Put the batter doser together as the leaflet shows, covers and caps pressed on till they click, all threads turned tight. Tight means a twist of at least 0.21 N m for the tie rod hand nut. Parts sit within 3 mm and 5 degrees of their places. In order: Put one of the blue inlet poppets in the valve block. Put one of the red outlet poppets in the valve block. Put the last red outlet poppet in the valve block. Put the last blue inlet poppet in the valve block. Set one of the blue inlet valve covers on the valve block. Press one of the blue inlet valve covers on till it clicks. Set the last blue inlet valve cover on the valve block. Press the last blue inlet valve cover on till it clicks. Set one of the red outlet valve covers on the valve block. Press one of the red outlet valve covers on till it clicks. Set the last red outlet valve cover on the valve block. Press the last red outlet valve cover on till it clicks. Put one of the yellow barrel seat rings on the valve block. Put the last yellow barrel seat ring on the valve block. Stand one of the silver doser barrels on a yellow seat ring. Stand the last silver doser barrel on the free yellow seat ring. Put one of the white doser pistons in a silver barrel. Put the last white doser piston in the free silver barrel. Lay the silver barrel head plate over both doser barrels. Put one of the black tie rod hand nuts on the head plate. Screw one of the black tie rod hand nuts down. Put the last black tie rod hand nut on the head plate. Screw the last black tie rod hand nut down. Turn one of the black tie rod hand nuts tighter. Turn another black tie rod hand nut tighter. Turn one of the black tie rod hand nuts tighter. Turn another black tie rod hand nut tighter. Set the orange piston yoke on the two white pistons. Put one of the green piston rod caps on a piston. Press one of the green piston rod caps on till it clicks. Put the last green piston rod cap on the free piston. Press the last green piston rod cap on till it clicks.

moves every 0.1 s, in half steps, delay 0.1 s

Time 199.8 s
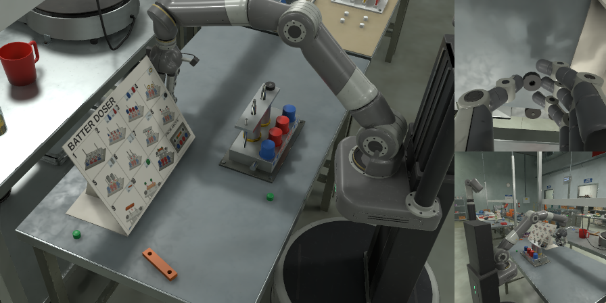C544 R467784607498600498464497407026t500477675i530517676m500527679r470515676e561695572

R586452463499516498500
R577450452499518498500
R567448439497520499500
R561448431497520499500
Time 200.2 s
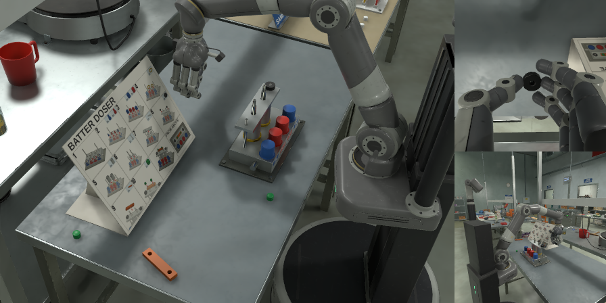C544 R485773598497600498452497412026t500477675i530517676m500527679r470515676e579682562

R554448425497522499500
R549446420497522499500
R547448419499522498500
R546450418499524498500
